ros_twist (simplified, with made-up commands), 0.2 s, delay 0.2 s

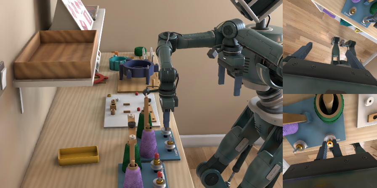R 457 55 74, 0 0 -100, -21 -98 0, 20. L 307 286 301, 0 0 -100, 0 -100 0, 110. Base. Camera 993 1568 830, -25 -90 -36, -96 27 0

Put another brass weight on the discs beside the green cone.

right_twist: {linear: {x: 0.000, y: -0.001, z: -0.013}, angular: {x: 0.00, y: 0.01, z: 0.04}}
right_gripper: {position: 0.032}
left_twist: {linear: {x: 0.000, y: 0.000, z: 0.000}, angular: {x: 0.00, y: 0.00, z: 0.00}}
left_gripper: {position: 0.110}
cmd_vel: {linear: {x: 0.000, y: 0.000}, angular: {z: 0.00}}
